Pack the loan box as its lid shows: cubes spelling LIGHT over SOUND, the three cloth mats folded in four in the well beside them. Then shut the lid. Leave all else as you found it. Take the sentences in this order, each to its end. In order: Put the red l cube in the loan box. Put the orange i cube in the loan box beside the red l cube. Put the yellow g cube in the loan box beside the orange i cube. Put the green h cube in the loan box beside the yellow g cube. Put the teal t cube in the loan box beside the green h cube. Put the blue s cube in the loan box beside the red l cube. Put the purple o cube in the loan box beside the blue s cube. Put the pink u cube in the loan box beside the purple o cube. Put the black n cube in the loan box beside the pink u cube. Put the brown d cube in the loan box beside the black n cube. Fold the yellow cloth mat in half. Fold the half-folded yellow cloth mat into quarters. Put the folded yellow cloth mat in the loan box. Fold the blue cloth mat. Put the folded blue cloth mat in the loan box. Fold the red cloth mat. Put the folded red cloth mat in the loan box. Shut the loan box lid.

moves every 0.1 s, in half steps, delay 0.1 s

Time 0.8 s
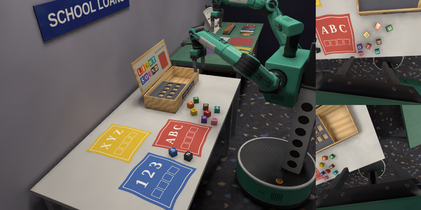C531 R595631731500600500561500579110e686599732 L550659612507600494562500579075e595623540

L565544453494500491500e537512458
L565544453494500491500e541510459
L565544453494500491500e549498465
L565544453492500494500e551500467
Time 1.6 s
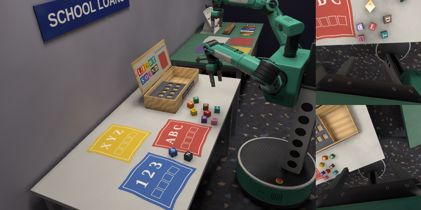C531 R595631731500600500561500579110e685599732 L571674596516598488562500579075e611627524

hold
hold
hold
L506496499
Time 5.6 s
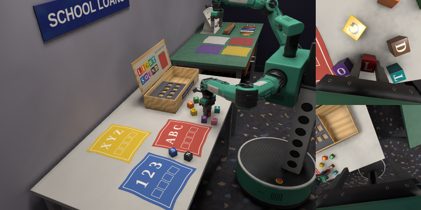C531 R595631731500600500561500579110e686599732 L560734606500600500573500568034e592655521

hold
L504498499
hold
hold
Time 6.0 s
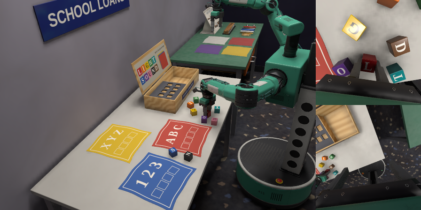C531 R595631731500600500561500579110e686599732 L561734606500600500573500568034e592655521

hold
L499456502
L493418504
L478408512500496500500e499476511
L460422520498492500500e482472527
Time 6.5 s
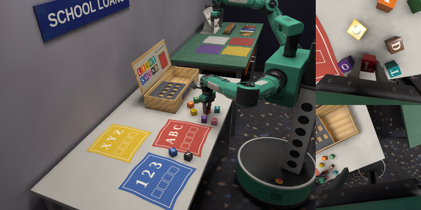C531 R595631731500600500561500579110e686598732 L560725606500600500573500568034e594652521

L439434530498488500500e472454546
L427442537500486500500e471438559
L424446542502486500500e471434567
L424446542502486501500
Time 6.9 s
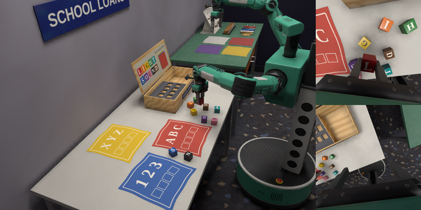C531 R595631731500600500561500579110e685599732 L547711612500600499568500574034e589643530

L421448540500486502500
L421454538500484502500
L417466541500486502500
L414478542500486502500
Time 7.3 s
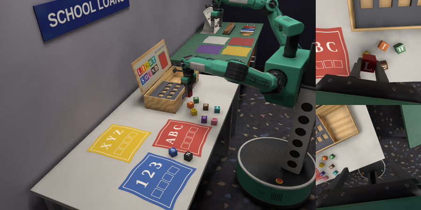C531 R595631731500600500561500579110e686599732 L530701620501600500559500580034e583631545

L410490545500486502500
L408496545500486502500
L408498544500486502500
L408498544501486504500
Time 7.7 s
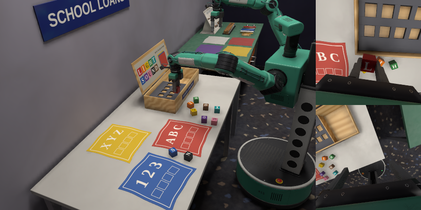C531 R595631731500600500561500579110e686599732 L511698630501600500551500586034e575628563

L413500540501486504500
L422504536500486502500e459540582
L437518530e463546567
L451530520e470544555
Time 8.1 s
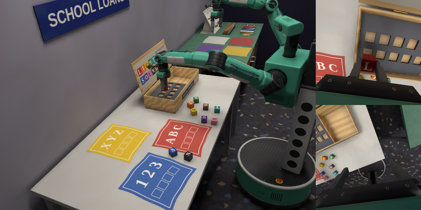C531 R595631731500600500561500579110e686599732 L492699639501600500542499591034e566633581

L465536515
L472538513
L485524508
L496508501
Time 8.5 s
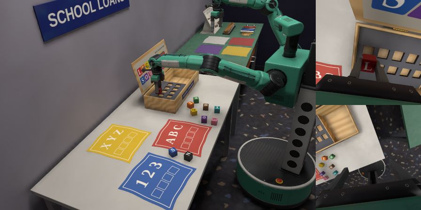C531 R595631731500600500561500579110e686599732 L483707643501600500541499591034e561641591

hold
hold
L502510500
L500524500
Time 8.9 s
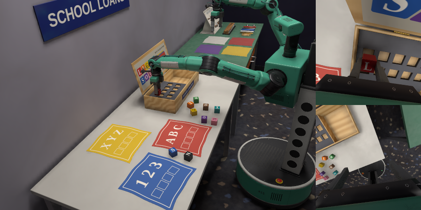C531 R595631731500600500561500579110e686599732 L482708643500600500541500591034e560642591

L498532499
L498528499
L502514500
L504504501
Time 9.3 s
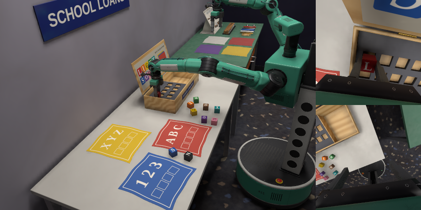C531 R595631731500600500561500579110e686599732 L481715643500600500541500591034e559644592

hold
hold
L502504500
L502510500
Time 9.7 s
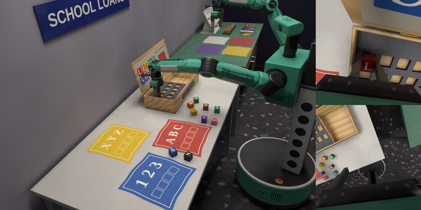C531 R595631731500600500561500579110e686599732 L482715643500600500541500591034e559645591

L502512500
L502510500
L504506499
hold
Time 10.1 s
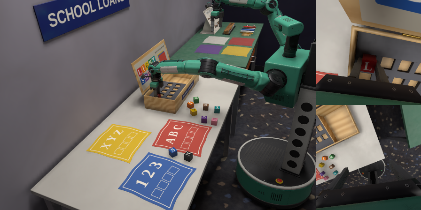C531 R595631731500600500561500579110e686599732 L481718643500600500541500591034e558646592

hold
L502496501
L502496501500500500510
L502496501500500500508
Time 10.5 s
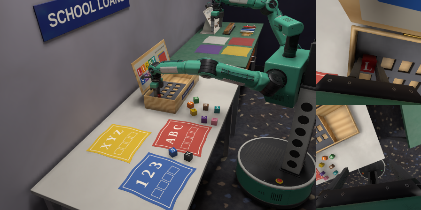C531 R595631731500600500561500579110e686599732 L481719643500600500541500591035e558646591

hold
L504498499
hold
hold
hold
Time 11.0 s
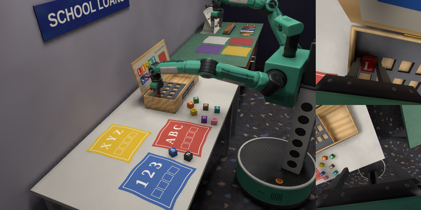C531 R595631731500600500561500579110e686599732 L481719643500600500541500591042e558646591

L502454500
L502418500
L504432501
L506476500
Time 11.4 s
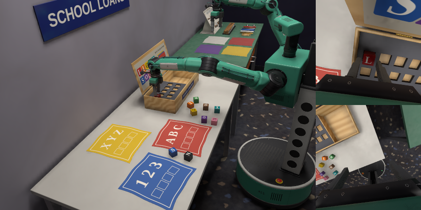C531 R595631731500600500561500579110e686599732 L481709643500600500541500591042e559643592

hold
hold
hold
hold
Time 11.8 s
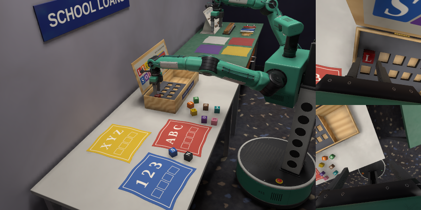C531 R595631731500600500561500579110e686599732 L481708643500600500541500591042e560642592

L504494501
hold
hold
hold
L540480496500502500512
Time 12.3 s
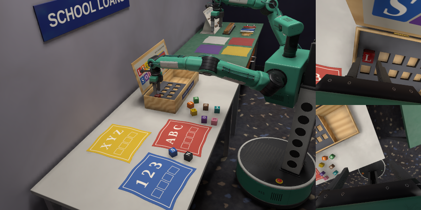C531 R595631731500600500561500579110e686599732 L481708643500600500541500591042e560642592

L576466489500506500500
L595468485500518502500
L597484484500528500500
L598494486500532500500
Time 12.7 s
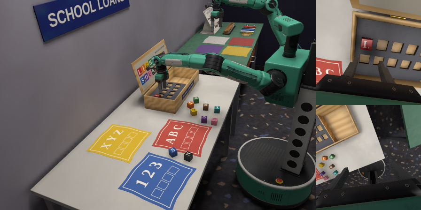C531 R595631731500600500561500579110e686599732 L494703641500600500547500588054e565635580

L596498488500534498500e526482440
L598498488500534498500
L599498486500534498500
L593506485500532498500
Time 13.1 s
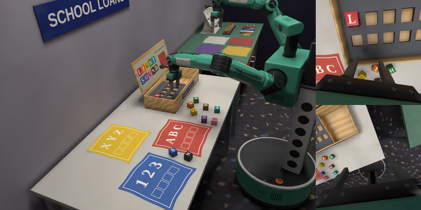C531 R595631731500600500561500579110e686598732 L514703639499600500567500574054e571631566

L583516487500528498500
L566536492498518500500
L550554494
L540564494
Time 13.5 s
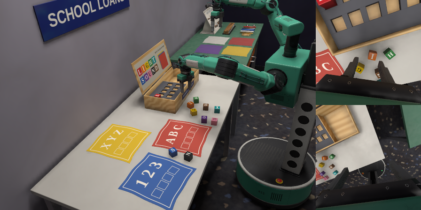C531 R595631731500600500561500579110e686599732 L531707637499600500580501560054e575632556

L536564495
L522538497501500498500
hold
L504498501
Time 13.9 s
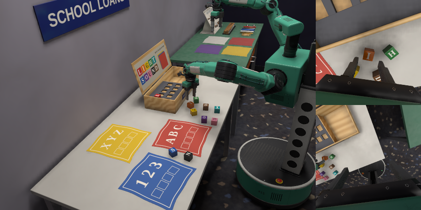C531 R595631731500600500561500579110e686599732 L537719636500600500580500560054e574636554

hold
hold
hold
L500498500
L500500498
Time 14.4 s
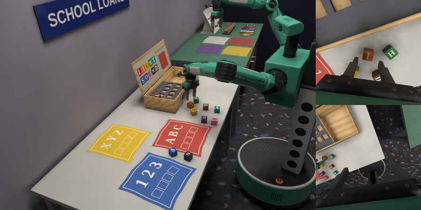C531 R595631731500600500561500579110e686599732 L537719636500600500580500560054e574636554

hold
L502498500
hold
hold
L502524501500502500500
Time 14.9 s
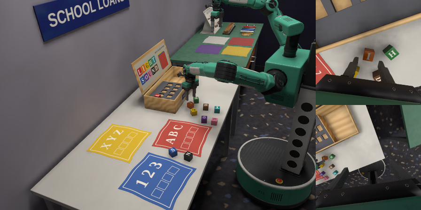C531 R595631731500600500561500579110e686599732 L537719636500600500580500560054e574636554

L504550501
L504564501500504500500
L502558501
L502536501500502502500
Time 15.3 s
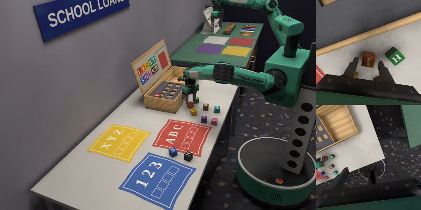C531 R595631731500600500561500579110e686599732 L537730636501600500581499558054e571639556

hold
hold
hold
L502498500500500500492
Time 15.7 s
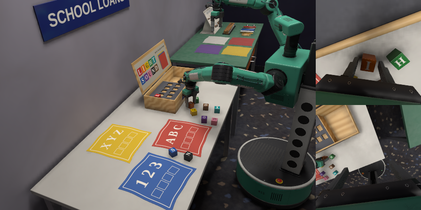C531 R595631731500600500561500579110e686598732 L537733636500600500582500558054e570640557

hold
L502498501500500500492
hold
L504496499500500500492
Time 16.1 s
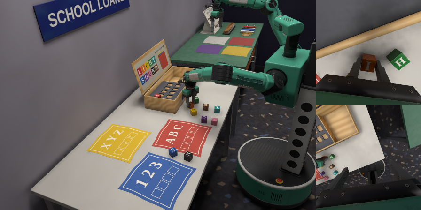C531 R595631731500600500561500579110e686599732 L537733636500600500582500558038e570640557

hold
L502498500500500500492
hold
hold
hold
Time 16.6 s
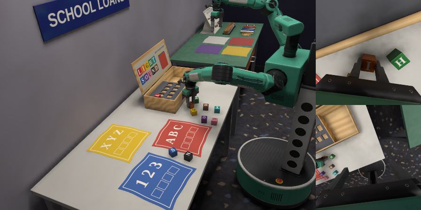C531 R595631731500600500561500579110e686599732 L537733636500600500582500558034e570640557

L502454501
L502412501
L502390500498492500500
L500396500498482500500
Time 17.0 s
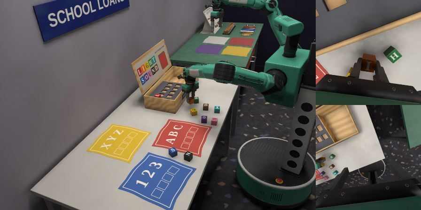C531 R595631731500600500561500579110e686598732 L537722636500600501581500558034e572637555

L489404507500478500500
L476418512500476500500
L451448520500476500500
L429472530500476500500
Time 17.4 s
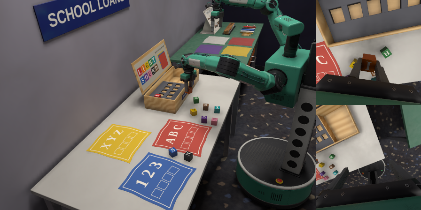C531 R595631731500600500561500579110e686599732 L533703638500600500571500571034e576630556

L414490536500478500500
L409496539499478502500
L407498540499478502500
L407498540500478502500
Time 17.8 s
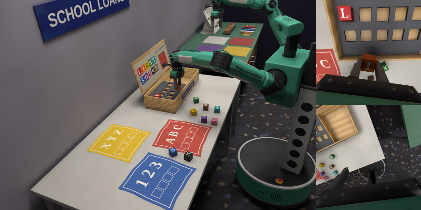C531 R595631731500600500561500579110e686599732 L514701645501600499558500582034e571628570

L409498539500478502500
L412502536501478504500
L429516530501484504500
L448534521500490502500
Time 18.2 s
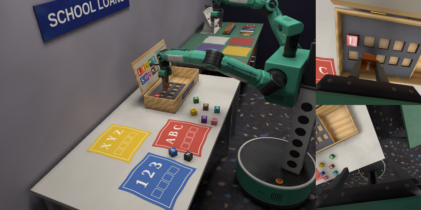C531 R595631731500600500561500579110e686598732 L495702653501600500544500590034e565633589

L466550513
L480554509
L491534504
L498510500
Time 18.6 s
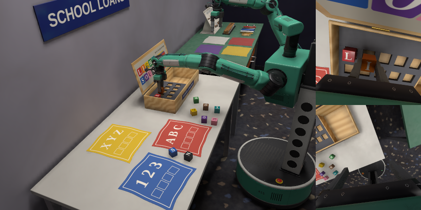C531 R595631731500600500561500579110e686598732 L487713656501600500541500591034e560641598

hold
hold
L502508501
L500518502
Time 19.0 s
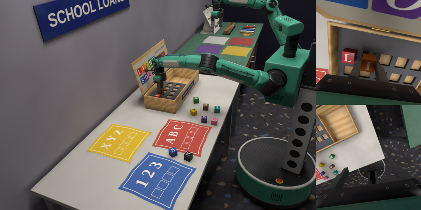C531 R595631731500600500561500579110e686598732 L487713656500600500541500591034e560642598

L500524502
L502520500
L502512500
hold
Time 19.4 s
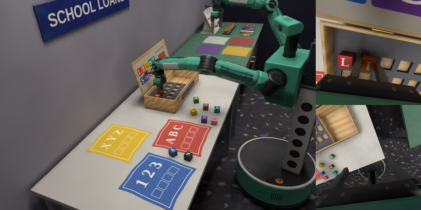C531 R595631731500600500561500579110e686598732 L487718656500600500542500591034e559644598

hold
hold
L502498500500500500510
L502498500500500500508
hold
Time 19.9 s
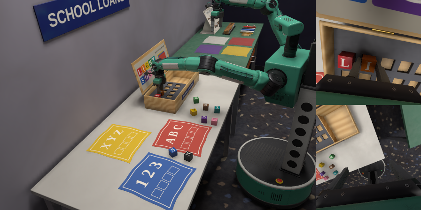C531 R595631731500600500561500579110e686598732 L487719656500600500542500591044e559644599

hold
L504496501
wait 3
L504458499
L504424499
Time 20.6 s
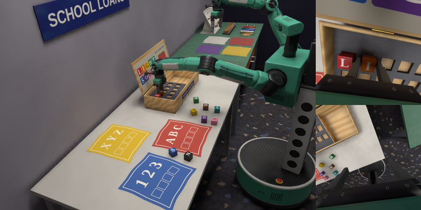C531 R595631731500600500561500579110e686598732 L487719656500600500542500591042e559644599

L504434501
L504476501
hold
hold
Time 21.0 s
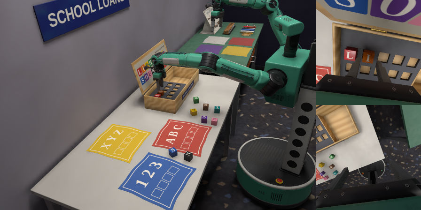C531 R596631731500600500561500579110e686598732 L487708656500600500542500591042e560641599

L530482478500498502512
L557466457500494502500
L568466444500484500500
L568482444500474498500
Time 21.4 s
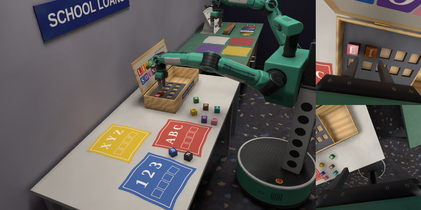C531 R595632731500600500561500579110e686598732 L492705652499600500540500592054e563636590

L567496446500470500500e530470429
L567500446500468500500
L570498443500466498500
L568496444500468498500
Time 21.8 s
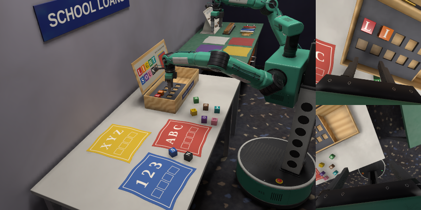C531 R595632731500600500561500579110e686599732 L506703640499600500520500598054e570629573

L570496443500468498500
L569498446500468500500
L569498446500468500500
L569500446498468499500
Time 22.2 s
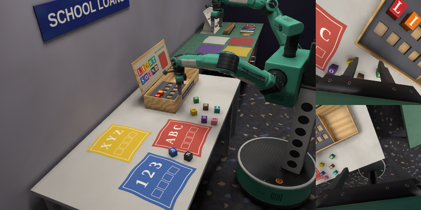C531 R595631731500600500561500579110e686599732 L520703629499600501497499600054e578627557

L564506449498472499500
L553518456500476498500
L543536465500486498500
L534552473
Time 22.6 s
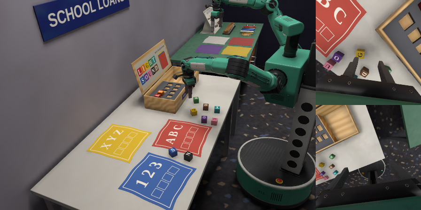C531 R595631731500600500561500579110e686599732 L533705618499600500476500597054e586628544

L530562478
L524558482e497520486
L517536487
L509512496
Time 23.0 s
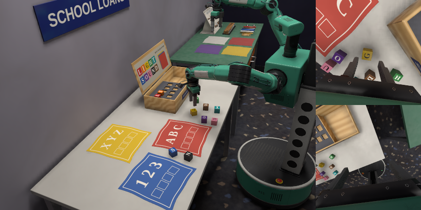C531 R595631731500600500561500579110e686599732 L539718613500600500474500597054e587634538

hold
hold
L500524502500498500500
L500550502
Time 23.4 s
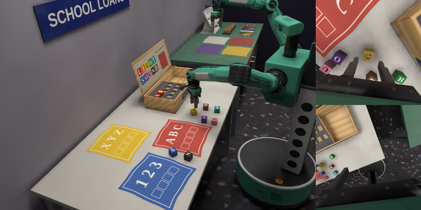C531 R595631731500600500561500579110e686599732 L540719613500600500474500597054e587634538

L502564500500498500500
L502558501
L502536501500498502500
hold
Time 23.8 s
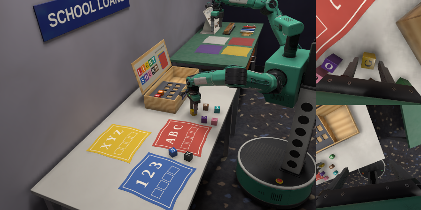C531 R595631731500600500561500579110e686599732 L540732613500600500473500596054e583638540

hold
hold
L502498500500500500492
hold
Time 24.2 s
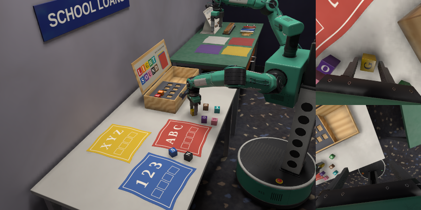C531 R595631731500600500561500579110e686599732 L540733613500600500472500596054e582638540

L502498500500500500492
L504496499500500500492
L504496499500500500492
L502498500500500500492
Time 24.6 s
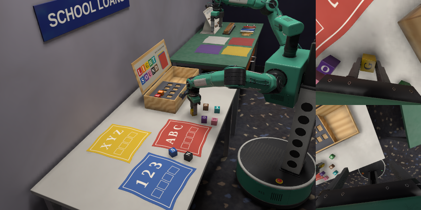C531 R595631731500600500561500579110e686599732 L540733613500600500472500596038e582638540

L502498501500500500492
hold
L502498500500500500492
hold
